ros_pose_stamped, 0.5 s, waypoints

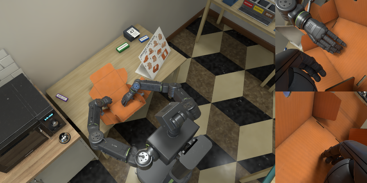R 542 -94 794, 1 3 -100, 11 99 3, 81, tips 13 -11 103, 18 89 104, 3 86 106, -11 90 102, -24 88 86. L 611 66 890, 24 -2 -97, 10 100 0, 32, tips 13 -17 105, 18 -61 106, 3 -61 106, -11 -60 103, -23 -62 92. Base. Camera -106 399 2437, 36 -33 -87, -70 -71 -2
right_pose: {position: {x: 0.5424, y: -0.0936, z: 0.7938}, orientation: {x: 0.054, y: 0.998, z: 0.013, w: 0.006}}
right_gripper: {position: 0.0806}
right_thumb: {thumb_x: 0.0127, thumb_y: -0.0108, thumb_z: 0.1031}
right_index: {index_x: 0.0181, index_y: 0.0888, index_z: 0.1044}
right_middle: {middle_x: 0.0029, middle_y: 0.0860, middle_z: 0.1057}
right_ring: {ring_x: -0.0109, ring_y: 0.0903, ring_z: 0.1025}
right_little: {little_x: -0.0236, little_y: 0.0877, little_z: 0.0858}
left_pose: {position: {x: 0.6115, y: 0.0655, z: 0.8895}, orientation: {x: 0.049, y: 0.991, z: -0.007, w: 0.121}}
left_gripper: {position: 0.0317}
left_thumb: {thumb_x: 0.0128, thumb_y: -0.0167, thumb_z: 0.1045}
left_index: {index_x: 0.0177, index_y: -0.0613, index_z: 0.1055}
left_middle: {middle_x: 0.0029, middle_y: -0.0609, middle_z: 0.1057}
left_ring: {ring_x: -0.0107, ring_y: -0.0602, ring_z: 0.1025}
left_little: {little_x: -0.0231, little_y: -0.0623, little_z: 0.0918}
base: {forward: 0.0000, left: 0.0000, turn_left: 0.000}

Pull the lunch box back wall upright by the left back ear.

right_pose: {position: {x: 0.5409, y: -0.0944, z: 0.7854}, orientation: {x: 0.054, y: 0.999, z: 0.000, w: 0.000}}
right_thumb: {thumb_x: 0.0119, thumb_y: -0.0113, thumb_z: 0.1033}
right_index: {index_x: 0.0180, index_y: 0.0886, index_z: 0.1046}
right_middle: {middle_x: 0.0042, middle_y: 0.0920, middle_z: 0.1057}
right_ring: {ring_x: -0.0109, ring_y: 0.0904, ring_z: 0.1025}
right_little: {little_x: -0.0235, little_y: 0.0878, little_z: 0.0858}
left_pose: {position: {x: 0.6147, y: 0.0651, z: 0.8504}, orientation: {x: 0.055, y: 0.991, z: -0.007, w: 0.120}}
left_gripper: {position: 0.0200}
left_thumb: {thumb_x: 0.0128, thumb_y: -0.0245, thumb_z: 0.1035}
left_index: {index_x: 0.0177, index_y: -0.0552, index_z: 0.1050}
left_middle: {middle_x: 0.0030, middle_y: -0.0558, middle_z: 0.1052}
left_ring: {ring_x: -0.0107, ring_y: -0.0579, ring_z: 0.1025}
left_little: {little_x: -0.0231, little_y: -0.0588, little_z: 0.0918}
base: {forward: 0.0000, left: 0.0001, turn_left: 0.000}
